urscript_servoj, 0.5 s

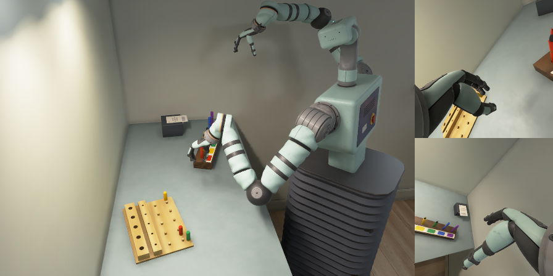R joints 141 40 -89 80 -110 101 -141, 490 21 496, 0 0 -100, 100 0 0, 81, tips 13 -10 103, 18 89 104, 3 90 105. L joints 17 41 11 125 72 -135 94, 443 402 151, 1 0 -100, -83 -55 0, 28, tips 13 -19 105, 21 -60 106, 6 -60 105. Torso joints 244. Base. Camera -313 1270 934, 55 -66 -51, -78 -63 -2
servoj([2.4641, 0.7016, -1.5541, 1.4030, -1.9207, 1.7560, -2.4671]) # right
rq_move(0) # right
set_thumb([0.013, -0.010, 0.103]) # right
set_index([0.018, 0.089, 0.104]) # right
set_middle([0.003, 0.090, 0.105]) # right
servoj([0.3038, 0.7208, 0.1835, 2.1805, 1.2510, -2.3590, 1.6324]) # left
rq_move(166) # left
set_thumb([0.013, -0.019, 0.105]) # left
set_index([0.021, -0.060, 0.106]) # left
set_middle([0.006, -0.060, 0.105]) # left
set_torso([0.244])
set_base([0.000, 0.000, 0.0000])

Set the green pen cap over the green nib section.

servoj([2.4643, 0.7017, -1.5546, 1.4017, -1.9207, 1.7562, -2.4687]) # right
servoj([0.0221, 0.7376, 0.4547, 2.1458, 1.1340, -2.1414, 1.4653]) # left
rq_move(165) # left
set_middle([0.005, -0.061, 0.105]) # left
set_base([0.000, 0.000, -0.0003])
